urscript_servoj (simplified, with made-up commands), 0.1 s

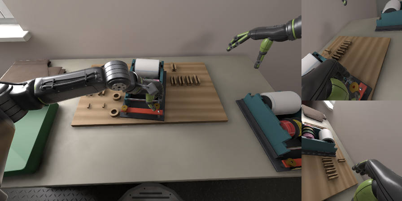R joints 83 62 -69 72 114 -67 -37, 569 -354 220, 6 19 -98, 71 68 18, 96, tips 15 -12 123, 21 106 124, 4 107 126, -12 107 121, -28 104 102. L joints 73 32 -80 112 61 -59 49, 431 -26 99, -16 -19 -97, -79 62 1, 11, tips 15 -28 125, 15 -63 126, 7 -44 66, -10 -42 58, -22 -41 53. Torso joints 344. Base. Head 0 52. Camera 98 -2 546, 62 0 -78, 0 -100 0
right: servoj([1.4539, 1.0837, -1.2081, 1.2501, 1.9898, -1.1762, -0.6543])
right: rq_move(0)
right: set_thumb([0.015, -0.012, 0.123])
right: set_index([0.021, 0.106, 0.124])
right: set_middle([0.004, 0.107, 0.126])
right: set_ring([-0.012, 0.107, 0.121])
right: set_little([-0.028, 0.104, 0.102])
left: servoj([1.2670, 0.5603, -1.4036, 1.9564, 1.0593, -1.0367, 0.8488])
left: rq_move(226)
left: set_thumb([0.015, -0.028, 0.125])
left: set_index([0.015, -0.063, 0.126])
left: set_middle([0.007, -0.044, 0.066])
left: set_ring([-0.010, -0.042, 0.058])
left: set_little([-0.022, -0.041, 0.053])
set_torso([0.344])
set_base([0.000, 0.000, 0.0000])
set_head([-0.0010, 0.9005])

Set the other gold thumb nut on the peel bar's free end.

right: servoj([1.4545, 1.0839, -1.2082, 1.2515, 1.9892, -1.1758, -0.6529])
right: set_thumb([0.015, -0.013, 0.123])
right: set_middle([0.004, 0.107, 0.125])
right: set_ring([-0.012, 0.106, 0.121])
right: set_little([-0.028, 0.105, 0.102])
left: servoj([1.2524, 0.5428, -1.4109, 1.9508, 1.0568, -1.0179, 0.8267])
left: rq_move(255)
left: set_thumb([0.016, -0.034, 0.124])
left: set_index([0.016, -0.056, 0.124])
left: set_ring([-0.010, -0.041, 0.059])
left: set_little([-0.021, -0.041, 0.053])
set_base([0.000, 0.000, -0.0004])
